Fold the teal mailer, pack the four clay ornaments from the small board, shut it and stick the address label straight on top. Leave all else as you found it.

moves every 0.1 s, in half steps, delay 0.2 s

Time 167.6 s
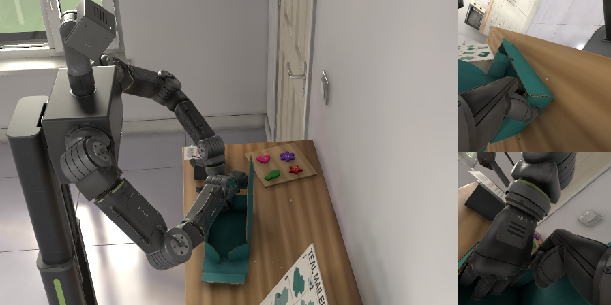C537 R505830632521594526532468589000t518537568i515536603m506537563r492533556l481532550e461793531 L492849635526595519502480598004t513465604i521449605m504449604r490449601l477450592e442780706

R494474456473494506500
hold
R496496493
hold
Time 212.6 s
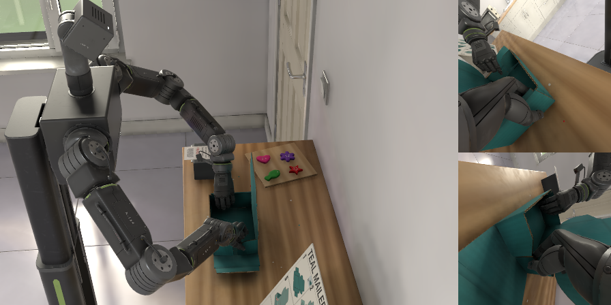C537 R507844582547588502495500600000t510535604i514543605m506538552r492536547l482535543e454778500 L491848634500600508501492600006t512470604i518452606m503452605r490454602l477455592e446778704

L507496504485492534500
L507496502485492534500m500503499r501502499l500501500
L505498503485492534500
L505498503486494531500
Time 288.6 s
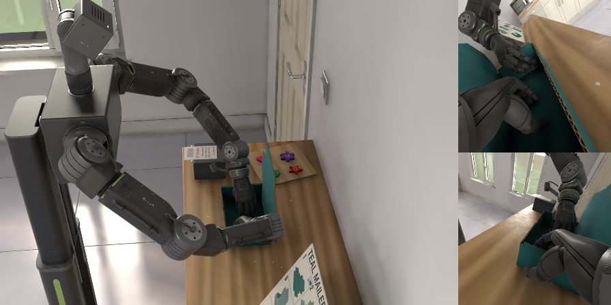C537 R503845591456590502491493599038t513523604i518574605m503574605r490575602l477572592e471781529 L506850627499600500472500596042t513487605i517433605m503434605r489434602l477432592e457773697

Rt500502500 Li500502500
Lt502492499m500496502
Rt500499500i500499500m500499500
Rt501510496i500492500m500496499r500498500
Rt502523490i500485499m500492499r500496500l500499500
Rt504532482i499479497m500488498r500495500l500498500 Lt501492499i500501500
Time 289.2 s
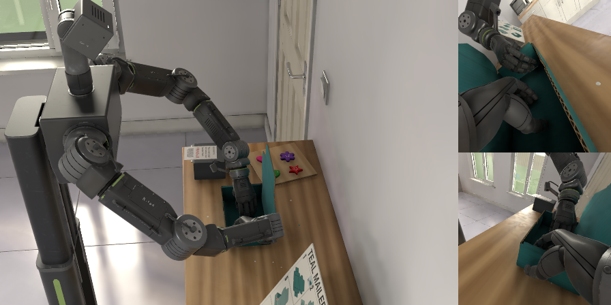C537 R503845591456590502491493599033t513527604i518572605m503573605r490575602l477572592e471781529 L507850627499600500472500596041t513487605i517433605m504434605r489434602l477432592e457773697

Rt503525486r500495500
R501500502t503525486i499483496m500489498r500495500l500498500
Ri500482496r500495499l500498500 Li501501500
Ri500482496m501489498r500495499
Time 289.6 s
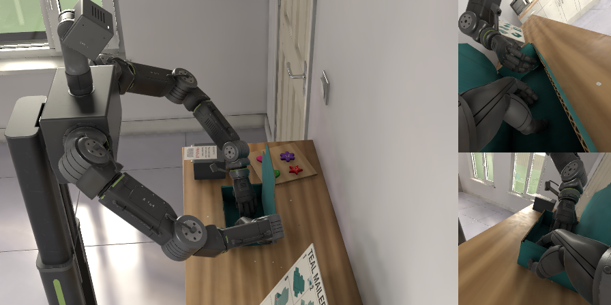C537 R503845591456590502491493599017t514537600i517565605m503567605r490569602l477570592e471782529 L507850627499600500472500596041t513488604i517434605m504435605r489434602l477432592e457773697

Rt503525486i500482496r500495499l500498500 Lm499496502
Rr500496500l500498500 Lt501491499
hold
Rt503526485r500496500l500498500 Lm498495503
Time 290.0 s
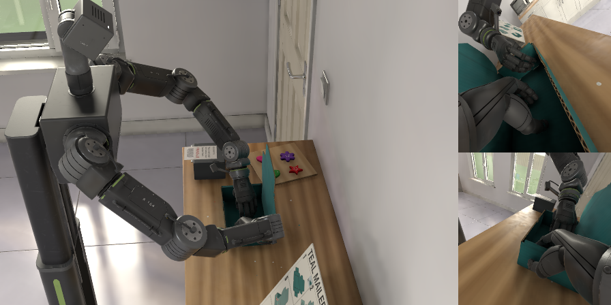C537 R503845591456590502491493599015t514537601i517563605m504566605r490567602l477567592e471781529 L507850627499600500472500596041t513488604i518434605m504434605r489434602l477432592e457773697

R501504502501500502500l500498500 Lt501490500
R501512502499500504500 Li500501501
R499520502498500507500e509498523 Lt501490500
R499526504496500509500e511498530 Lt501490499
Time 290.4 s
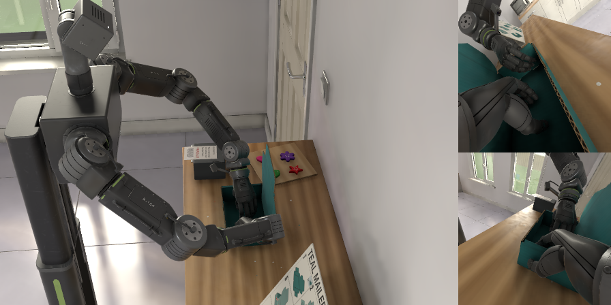C537 R503846591455589502491493599014t514538601i517563605m504565605r490566602l477566592e471782530 L506850627499600500472500596041t512488605i518434605m503434605r489434602l477432592e457773697

R497526505496500509500t503525484r500495499l500498500e508500529
R497526503r500495499
R497526503498502509500r500495499l500498500 Lm500495502
Ri499486496 Lt501498500i501500500m500494502
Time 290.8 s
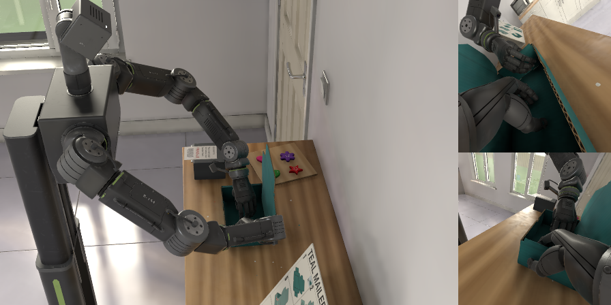C537 R503846591454589501490494599011t515538601i518561605m504562604r490563602l477564592e473780532 L506850627500600499472501596034t513481604i517435606m502435605r489434602l477432592e457773697

Rt502524485r500496500 Lt501500500
Rl500501500 Lt500501500m501493502
Rr500496500 Lt500503500i501499499
Rr500498500 Lt500504501i501499500
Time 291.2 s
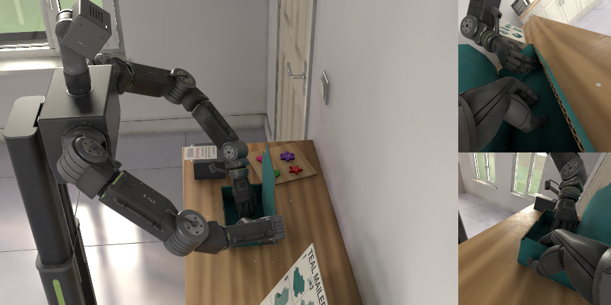C537 R503846591455589501489493599010t516538601i517560605m504561604r490562602l476563592e473780532 L506850627500600499472501596033t513481604i517435605m502435605r489434602l477432592e457773697

Rr500499500 Lt500505501m501493502
Rl501500500 Lt500506501
Rt500517491i500492498m499498499r500500499 Lt500507501i500499500m501492502
Rt499512495i500495499m499500500 Lt500509501
Rt499508497i500498500m500501500 Lt499510501i500498500
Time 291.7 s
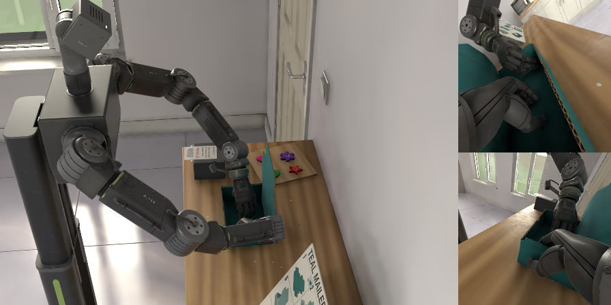C537 R503846591455589501489493599010t516538601i517560605m503561604r490562601l476563592e473780532 L506850627500600499471501596034t513481604i518435605m503435605r489434602l477432592e457773697

Rt498505498i500499500m500502500r500499500l501501500 Lt499511501
Rt498504499i500501500r500500501 Lt499512502m502491503
Rt498503499i500502500m500502500 Lt499514502
Rt498503499 Lt499515501i499498501
Rt498503499i500502500m500502500 Lt498516500i499500500
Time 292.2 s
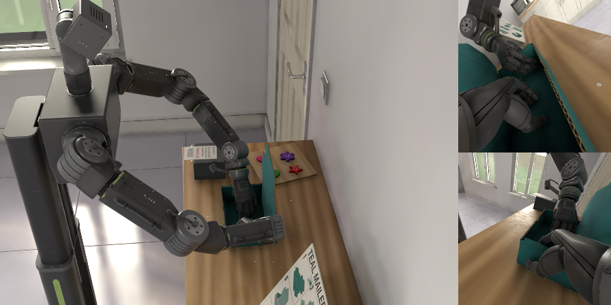C537 R503847591455589501490493599015t515534602i517561605m504563604r490562602l477564592e473780532 L506850627500600499471501596034t514481604i518434605m504435605r489434602l477432592e457773697

Rt498502499i500502500 Lt498517500i500501500
Lt498516500i500501500m501490502
Lt498514500
Rt499504499r500499500
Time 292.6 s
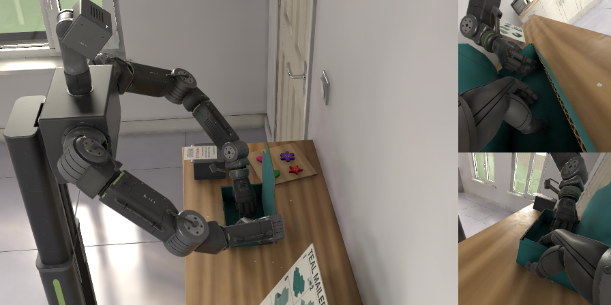C537 R503847591455589502490493599019t515532603i517564605m504565604r490562602l477564592e472780532 L507850627500600499471501596040t513487604i518433605m504435605r489434602l477432592e457773697

Li500502500m500490502
hold
Rt499504499m500499501
hold
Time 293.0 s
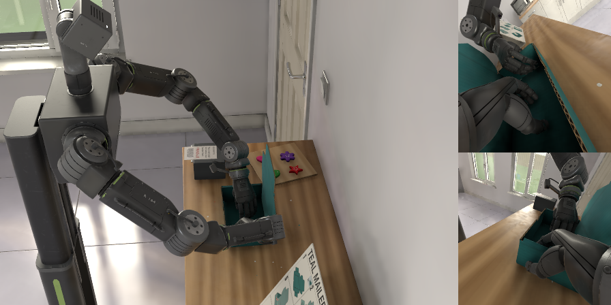C537 R503847591455589501490493599020t514532603i517564605m504565604r490562602l477564592e472780532 L507850627499600499471500596042t513489604i518433605m504435605r489434602l477432592e457773697

Lt498510500i500503500
Lm500489502
Lt498509500
Lt498508500
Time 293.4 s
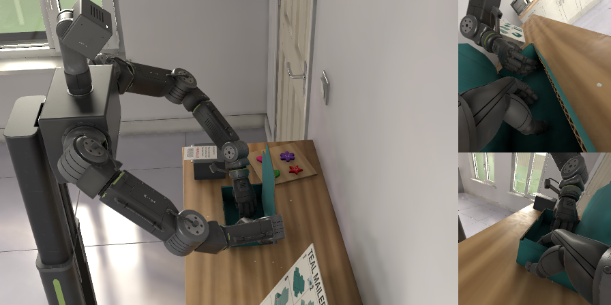C537 R503847592455589501490493599020t514532603i517564605m504564605r490562602l477564592e472780532 L506850627499600499471500596044t513490605i518433605m504435605r489434602l477432592e457773697

Lt498507500
Lt499506500i500504500
Lt499505500
hold
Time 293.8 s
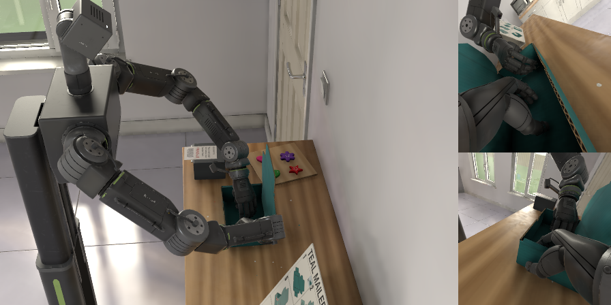C537 R503847592455589501490493599020t514532603i517564605m504564605r490562602l477564592e473780532 L506850627499600500471500596045t512491605i517433605m504434605r489434602l477432592e457773697

Lt499504500
Lt499503500
Lt499502500i501505499
hold
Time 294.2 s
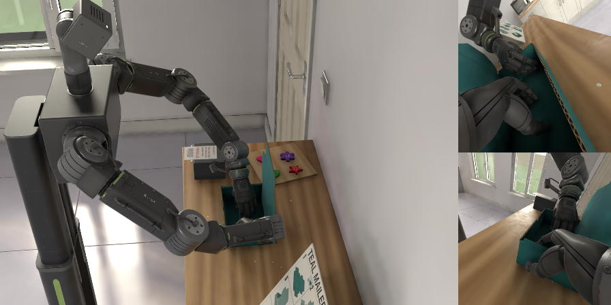C537 R503847592455589501490494599020t514532603i517564605m504564605r490562602l477564592e473780532 L506850627499600499472500596045t512491605i517433605m504434605r489434602l477432592e457773697

Lt499501501i501506500m499490503
Li500500501
Lt499501501i499497501
Rt499505499i500499500 Lt500501500
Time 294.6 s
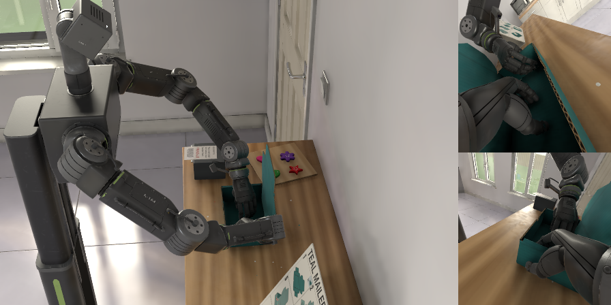C537 R503847592455589501490494599020t514532603i517564605m504564605r490562602l477564592e473780533 L506850627499600500472500596042t512490605i518438605m503433605r489434602l477432592e457773697

R497518497t500512496i500495500m500498499r500498499 Lt500501500i499496500m500492503
R498520499499502513500t501520492i500491499m500495499r500497499l500499500 Lt500500499
Li500496500
Rt501521491i500493498m500496499 Lt500499500
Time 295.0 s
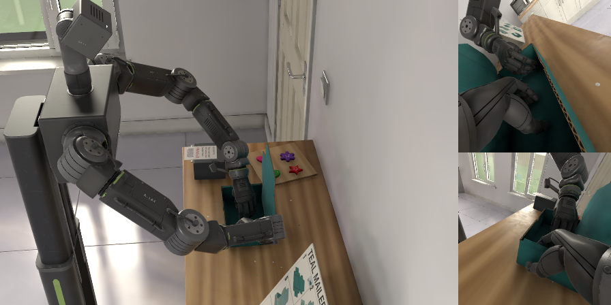C537 R503847592455589501490494599016t514533603i517560605m504563604r489561602l476564592e473780533 L506850627500600500472500596043t512489605i517435605m503433605r489434602l477432592e457773697

Rr500498500l501499500 Lt500498500m500493502
R496518499
Rl501499500 Lt501497500i500500499
Rr500498500 Li500501500
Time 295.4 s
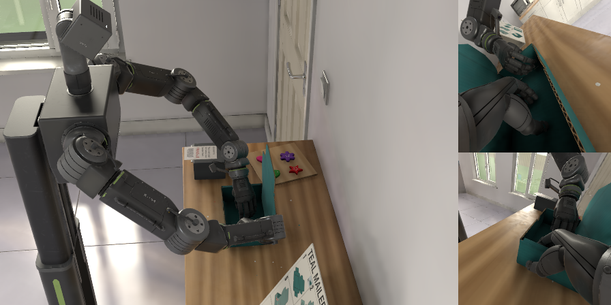C537 R503847591454589500489494599011t514534603i518556604m504559604r490558601l476562592e473780533 L506850627500600499472501596045t512490604i517433605m503433605r489434602l477432592e457773697

Rl501499500 Lt501496501
Rr500499500 Lm500494503
Rr500501500 Lt501495500
Li500501500
Lt501495500
Rt502522489i500496499m500499500l501499500 Lt501494500i501502500m500495503
R496514499500504508500t504531481i500490497m500496499r500498500
R498510501500504506500t504532480i499489497m500495499r500497500l501498500e500500500 Lt501493500
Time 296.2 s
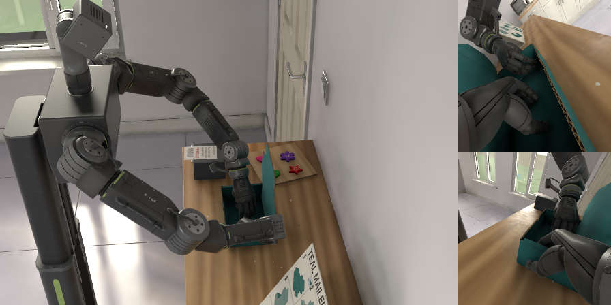C537 R503847591454589500489494599011t514534604i518556604m504559604r490558601l476561592e473780533 L506850627500600499472500596044t512490605i517433605m503433605r489434602l477432592e457773697

R498508501t504534479i499487496m500495498r500496499 Li500501500
Rt504533480m500496499r500496499 Lt501492500
Rr500499500l501499500
R497510503502506508500t504532479m500499500r500501501 Lt501491499m500495502
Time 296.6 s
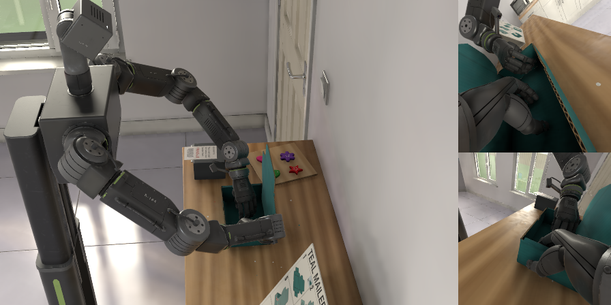C537 R503847591456590499488495599006t514536603i517554603m504555603r490555601l477559592e473780532 L506850627500600499472500596043t512490605i518435605m504433605r489434602l477432592e457773697

Ri500492497m500499500r500503501 Lt501490499i499500500
Rr500504501
Lt501490499m499496503
Rr500499500 Lt501489499
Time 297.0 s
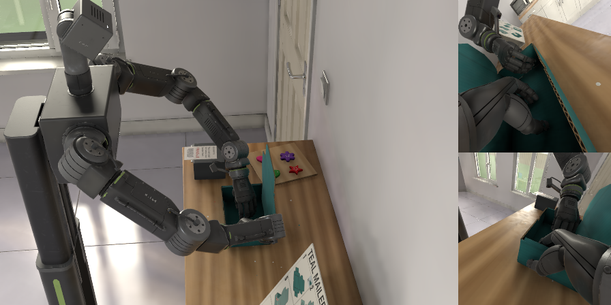C537 R503847591456590499488495599004t514536603i517552603m504553603r489556602l477558592e473779532 L506850627499600499472500596043t513489605i518435605m504433605r489434602l477432592e457773697

R497512503503504510500r500496499
R497516505501504512500 Lt501489499i500499500m500497503
R497520505502506514500r500501500
R497522505i500491497r500504501 Lm500497502
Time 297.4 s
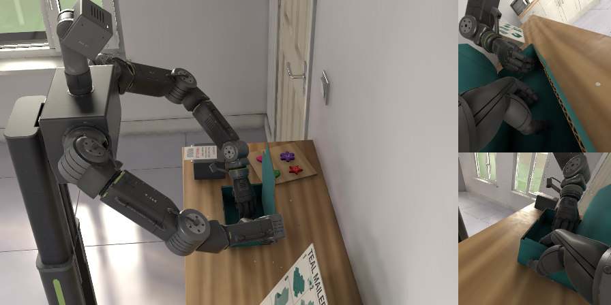C537 R503847591455589499488495599004t514536603i517552603m504553603r489555601l477558592e473779533 L506850627500600499472501596042t512488604i517435605m503433605r489434602l477432592e457773697

hold
Rr500499500
R497522503500506515500r500497499
Lt502493499m500498502
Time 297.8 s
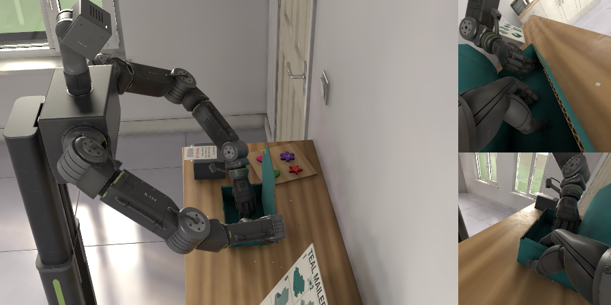C537 R503847591455589499488494599004t514536603i517552603m504553603r489558602l477558592e473780534 L506850627500600499472501596039t512485604i517434605m503433605r489434602l477432592e457773697

Rr500501500 Lt502494499
Rr500501500
Rt503531480i500492497 Lt501496500
Rt502524487i500497499m500502501l500501500 Lt501497500
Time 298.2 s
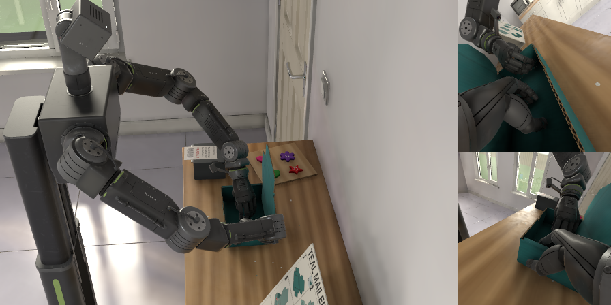C537 R503847591455589499487495599004t515536603i517552603m504553603r489556601l477558592e474780534 L506850627500600499472501596037t513484604i517434605m503433605r489434602l477432592e457773697

R495522504t501519491i501500500m500504501 Lt501498500
Rt500514494i501502501m500505502
Rt499512495i500503501m500504501 Lt501499500
Rt499511496i500504501m500503501r500501500 Lt501500501m501498503
R496522501t499510496i500504500m500502500 Lt501501501
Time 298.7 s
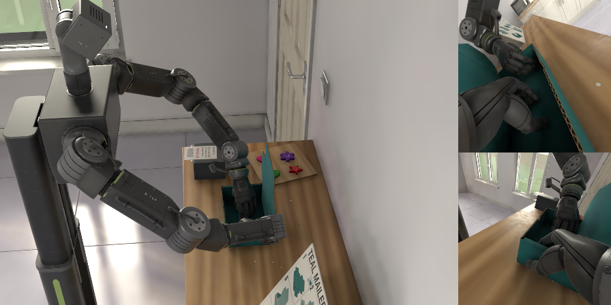C537 R503847591454589499488495599008t515534604i518554604m504557604r489556601l476559592e474780534 L506850627500600499472501596037t513484604i517434605m503434605r489434602l477432592e457773697

R496522501500506515500t499509497i500503500m500502500 Li501499500
Rt499509497i500502500 Lt501502501
Rt499508497 Lt501503501
Ri500501500 Li500501500
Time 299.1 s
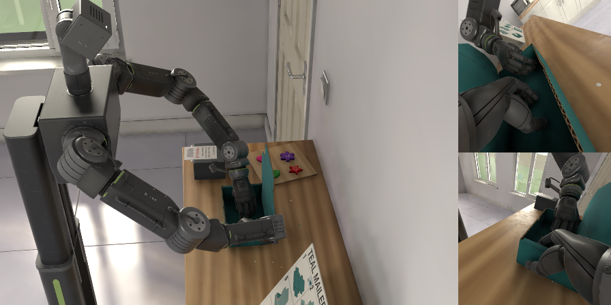C537 R503847592454589500489494599014t515533604i517558604m504560604r489557601l476559592e473780534 L506850627500600499472501596038t513484604i518434605m503434606r489434602l477432592e457773697

Rt499508497i500501500 Lt500504501
hold
Lt500505500m500497501
Lt500506500
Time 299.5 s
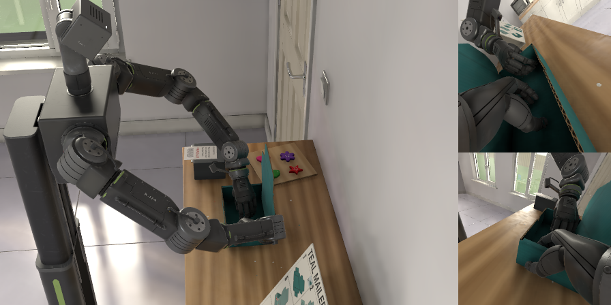C537 R503847592454589501489494599015t515532604i517559604m504560604r489557601l476559592e473780534 L506850627500600499472501596037t513484605i518434605m503435606r489434602l477432592e457773697

Rt499508498
Lt500507500
Li499499500m501497502
Ri500501500 Lt500508500
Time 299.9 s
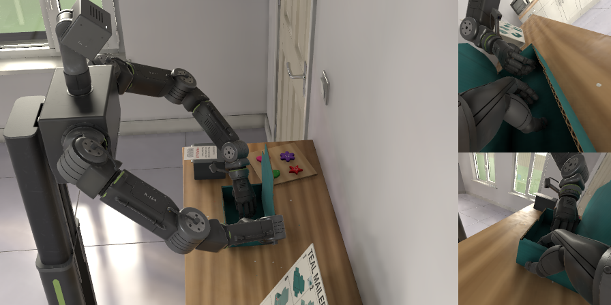C537 R503848592454589501489494599016t515531604i517559604m504560604r489557601l476559592e473780534 L506850627500600500472500596037t513484604i518435605m503434605r489434602l477432592e457773697

Lt500508501
hold
Lt500509501m501496502
hold
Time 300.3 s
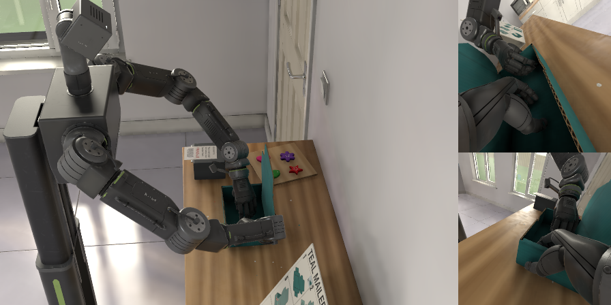C537 R503848592454589501489494599016t514531605i517560604m504560604r489557601l476559592e473780534 L506850627500600499472501596038t513485604i517435605m503435605r489434602l477432592e457773697

Lt500510501
hold
Lt500511501
Li500499501m501495502
Lt499512501
hold
Lt499512500i500498500
Lt499512500
Lt499512500
Lt499512500i501498500
Lt499512500m500495502
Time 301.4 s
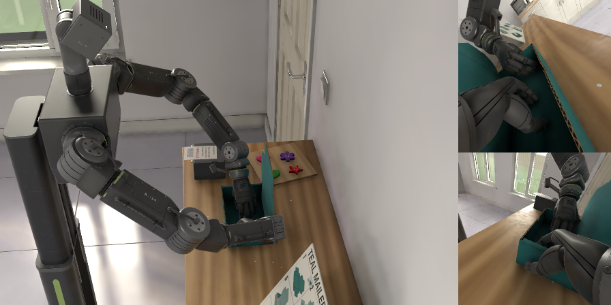C537 R503848592454589501489494599016t514531605i517560604m504560604r489557601l476559592e473780534 L506850627499600500472500596041t513487605i518434605m504434605r489434602l477432592e457773697

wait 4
Li500499500m500494502
hold
Lt499509500
hold
hold
Lt499508500
hold
Lt499507500i499500500
hold
Lt499506500i500501500
Li500501500
Lt500505500
hold
hold
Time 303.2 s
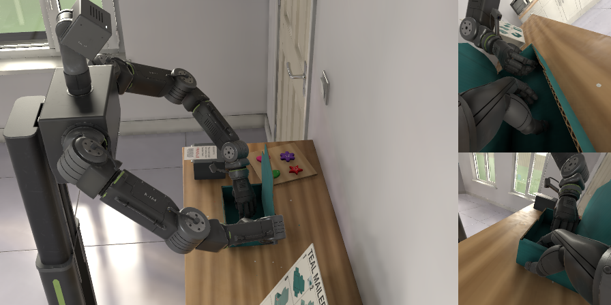C537 R503848592454589501489494599016t514531605i517560604m504560604r489557601l476559592e473780534 L506850627500600500472500596043t512489605i517433605m503434605r489434602l477432592e457773697

Lt500504500
Li500502500
hold
Lt500503500
hold
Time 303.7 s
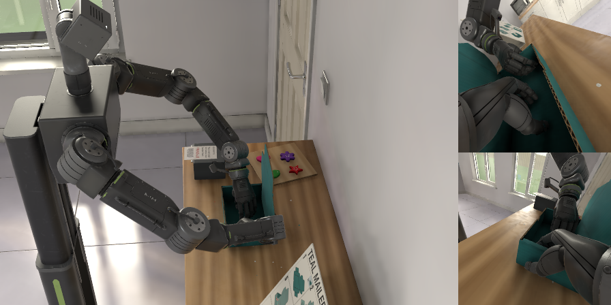C537 R503848592454589501489494599016t514531605i517560604m504560604r489557601l476559592e473780534 L506850627500600499472501596043t512489604i517433605m503434605r489434602l477432592e457773697

Lt500502500
Li500503500
hold
Lt500501501
hold
Lt500500501
hold
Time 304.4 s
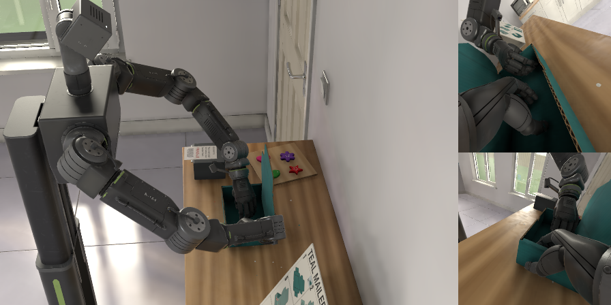C537 R503848592454589501489494599016t514531605i517560604m504560604r489557601l476559592e473780534 L506850627500600499472501596043t512489604i517433605m503434605r489434602l477432592e457773697

Li501503500
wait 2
Lt500499500
hold
Li500502500
hold
Lm500496502
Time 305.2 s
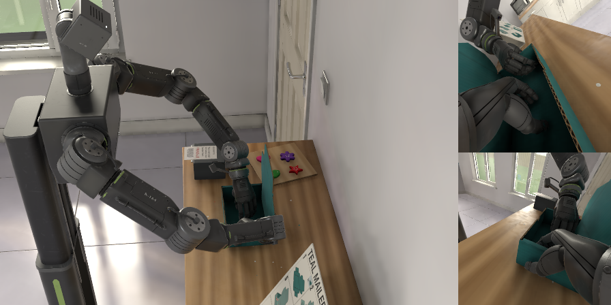C537 R503848592454589501489494599016t514531605i517560604m504560604r489557601l476559592e473780534 L506850627500600499472500596042t513488605i518435605m503433605r489434602l477432592e457773697

hold
hold
Lt500498500
Li499502500
hold
Lm500497502
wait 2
Lt500497500i500502499
hold
Lm501497502
Li500499500m501498502
Li500498501
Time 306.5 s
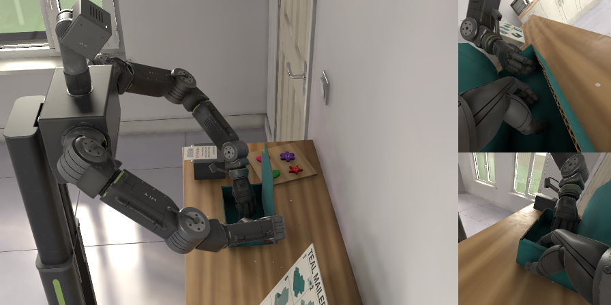C537 R503848592454589501489494599016t514531605i517560604m504560604r489557601l476559592e473780534 L506850627500600499472500596041t513488604i518436605m503433605r489434602l477432592e457773697

hold
hold
Lt500496500i500499500m500499502
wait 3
Lm500500502
Li500498500
hold
hold
Lm501501502
Lt500495501
Li500501500
hold
Lt500495500
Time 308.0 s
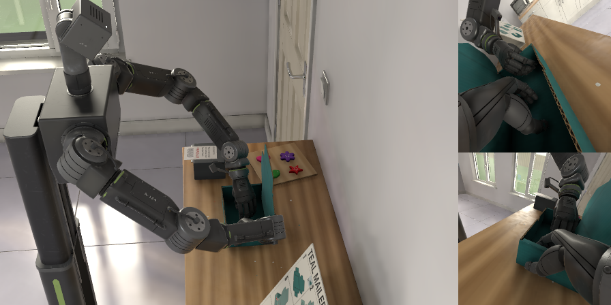C537 R503848592454589501489494599016t514531605i517560604m504560604r489557601l476559592e473780534 L506850627500600499472500596042t513488605i518433605m504433605r489434602l477432592e457773697

Lm500501501
Lt500495499
Lm500502501
Rt500512496i500498500
R496522499t500519492i500494499m500498499r500499500
Rt501522491i500493499m500497499
R496522501
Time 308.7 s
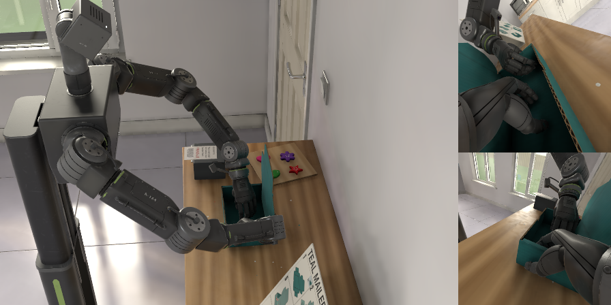C537 R503848592454589501489494599016t514531605i517559604m504560604r489557601l476559592e473780534 L506850627500600500472500596042t513488605i518434605m503433605r489434602l477432592e457773697

R496522501r500499500 Lt500494499
hold
Lt500493500
Rr500501500 Lm500502502
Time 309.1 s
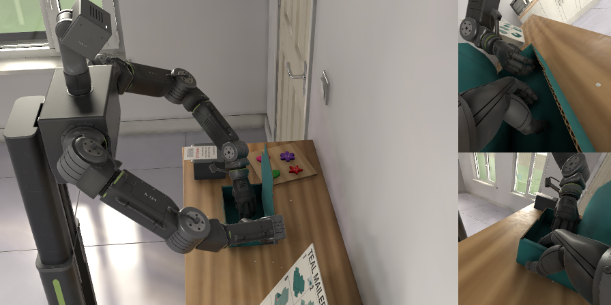C537 R503848592454589500488494599010t515533604i517553603m504558603r489556601l476559592e473780534 L506850627500600500472500596042t512489604i517435605m503434605r489434602l477432592e457773697

Lt500492500
hold
Rr500499500
hold
Lt501492499
Rr500501500 Lt501491499
hold
Lm501503501
Rr500499500
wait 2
Rr500501500
hold
Lt501493500
Rr500499500
hold
Li500499500
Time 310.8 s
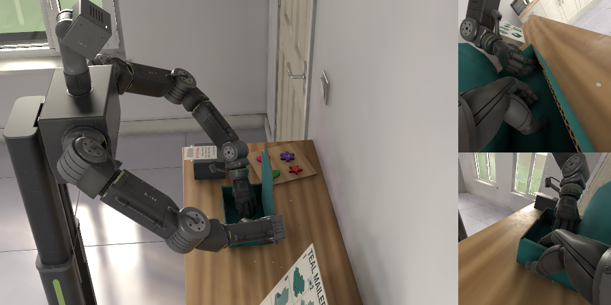C537 R503848592454589500488494599010t515533604i517553603m504558603r489555601l476559592e473780534 L506850627500600500472500596040t513486604i518434605m503434605r489434602l477432592e457773697

Rr500501500
hold
Lt501494500i500499501
Rr500499500
hold
Lt500495500
Rr500501500
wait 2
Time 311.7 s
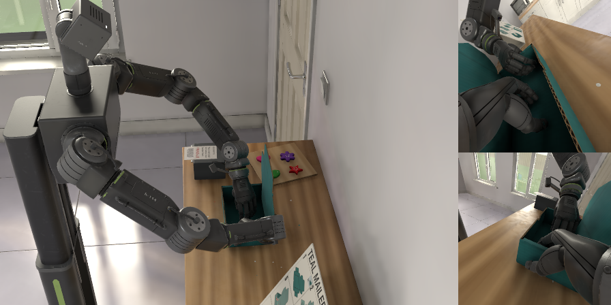C537 R503848592454589500488494599010t515533604i517553603m504558603r489556601l476559592e473780534 L506850627500600499472500596040t513486605i518434606m503434605r489434602l477432592e457773697

Rr500499500 Lt501496500
Li500500499
hold
Rr500501500
Lt501497499
hold
Rr500499500
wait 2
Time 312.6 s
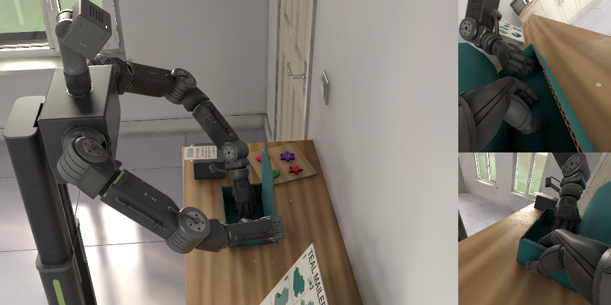C537 R503848592454589500488494599010t515533604i517553603m504558603r489556601l476559592e473780534 L506850627500600499472500596040t513487604i518434605m503434605r489434602l477432592e457773697

R496516501499504513500t500514494i500502501m500501501r500501500l501501500 Lt500496500
R498512501500504508500t498498498i500506501m500503501r500505501l501504500 Li500500501
R498510501500502508500t498485500i500510501m500505501r500508501l501506500
Rt498482500i500509501m500505501r500507501l501506500 Lt500496501
Rt498483501
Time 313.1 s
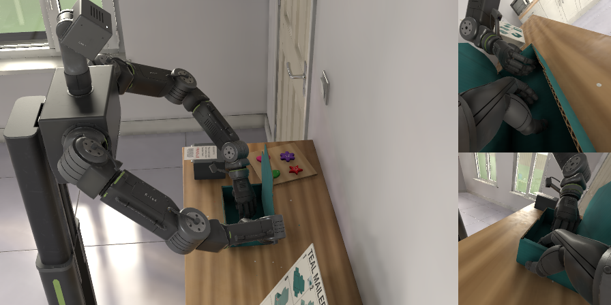C537 R503848592455589500488494599014t515531604i517556604m504559604r489558602l476561592e473780534 L506850627500600499472501596040t513487604i518435605m504434605r489434602l477432592e457773697

Rt499492501r500502500
Rt500498500 Lm500503501
R499508498500502506500 Lt499498500
R499494498501504496500
